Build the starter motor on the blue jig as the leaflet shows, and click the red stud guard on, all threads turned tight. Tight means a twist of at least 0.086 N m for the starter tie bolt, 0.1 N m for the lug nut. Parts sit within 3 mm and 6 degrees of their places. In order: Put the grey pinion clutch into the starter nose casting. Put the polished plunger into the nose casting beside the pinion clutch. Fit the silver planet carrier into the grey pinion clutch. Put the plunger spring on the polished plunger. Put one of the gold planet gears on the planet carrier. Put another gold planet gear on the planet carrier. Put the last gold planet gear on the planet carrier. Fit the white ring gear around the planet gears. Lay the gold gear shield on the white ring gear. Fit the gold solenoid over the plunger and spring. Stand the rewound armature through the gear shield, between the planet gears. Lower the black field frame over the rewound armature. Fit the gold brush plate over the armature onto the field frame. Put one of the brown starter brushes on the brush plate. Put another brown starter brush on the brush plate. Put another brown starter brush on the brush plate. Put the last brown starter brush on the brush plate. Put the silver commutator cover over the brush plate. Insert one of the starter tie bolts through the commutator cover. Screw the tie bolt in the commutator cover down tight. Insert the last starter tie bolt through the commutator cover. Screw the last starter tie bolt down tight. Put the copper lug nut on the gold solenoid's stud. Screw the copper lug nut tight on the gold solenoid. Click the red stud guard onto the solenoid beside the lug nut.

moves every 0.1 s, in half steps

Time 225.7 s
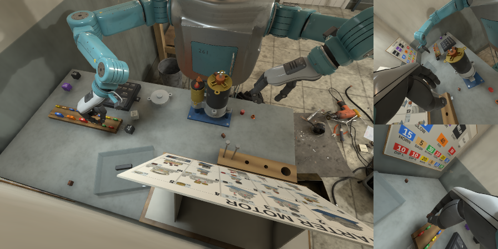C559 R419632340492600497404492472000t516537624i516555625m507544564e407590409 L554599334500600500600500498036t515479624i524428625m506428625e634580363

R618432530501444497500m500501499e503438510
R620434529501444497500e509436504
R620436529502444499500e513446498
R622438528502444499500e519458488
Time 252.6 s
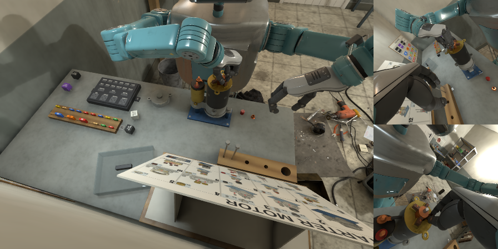C559 R527606358507600504590492542000t515537624i516555625m507545563e447584377 L563599325500600500600500498036t515479624i524428625m506428625e633589359

R500508500
R500508500e498498501
R500508500e495500503
R500506500e495500503
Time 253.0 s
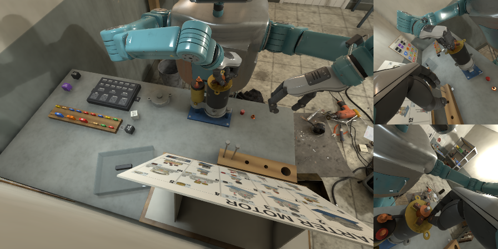C559 R527607358507600504590492542000t515537624i516555625m507545563e446584377 L563599325500600500600500498036t515479624i524428625m506428625e633589359

hold
hold
R500500500
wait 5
Rt502511496i502489496
Rt500501500i500499500
Rt500499500i500501500
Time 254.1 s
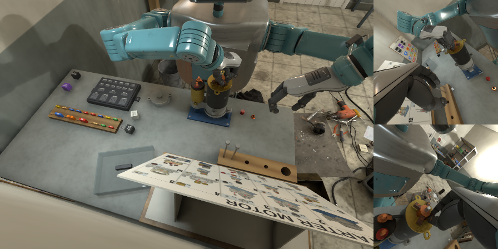C559 R527607358507600504590492542000t515536624i516555625m507545563e446584377 L563599325500600500600500498036t515479624i524428625m506428625e633589359

Rt500499500i500501500
Rt500498500i500502500
Rt500498500i499502500
Rt500496499i499504499
Rt500497500i499504500m500500502
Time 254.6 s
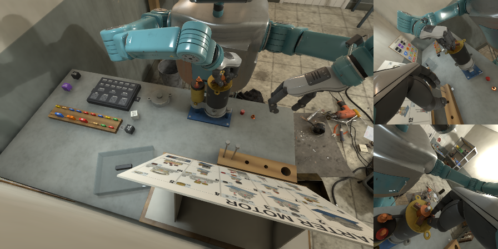C559 R527607358507600504590492542005t515532623i516559625m507545563e446584377 L563599325500600500600500498036t515479624i524428625m506428625e633589359

Ri499504500
Rm500499507
R499496498i500502500m500497506
R500488500m500499507
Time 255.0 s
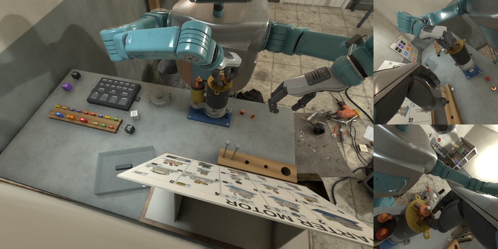C559 R527607357507600504590492542007t515531624i515563625m507543569e446584377 L563599325500600500600500498036t515479624i524428625m506428625e633589359

R500476500m500500505
R500466500
R500466500m499500502
R501472502
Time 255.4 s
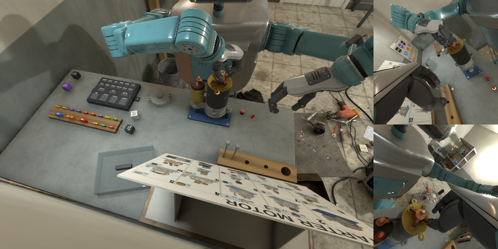C559 R527600358507600504590492542008t515531624i515563625m506543573e448581377 L563599325500600500600500498036t515479624i524428625m506428625e633589359

R500482500
hold
hold
R500500500
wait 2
R500502500 L500502500
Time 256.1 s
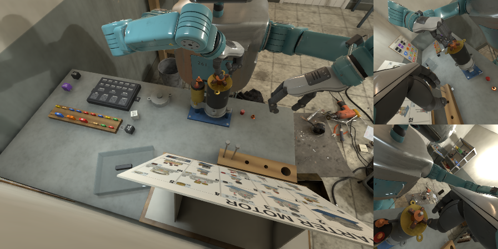C559 R527599358507600504590492542008t515531624i516563625m506543574e449580378 L563599325500600500600500498036t515479624i524428625m506428625e633589359

Re497494504 Le502496504
R499502498e498490505 Le503490505
Re498490505 L500500500e504488507
Re498490505 Le505484506
